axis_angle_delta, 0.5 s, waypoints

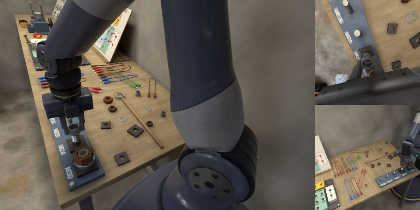R 418 131 92, 1 0 -100, -16 -99 0, 32. Base. Camera 14 225 483, 55 -59 -59, -65 -75 15

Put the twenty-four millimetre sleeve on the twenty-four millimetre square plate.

position: 0.0 0.0 -0.6; rotation: 0.81 0.14 -0.57 0.3; gripper: 0.0
base: 0.0 0.0 0.0
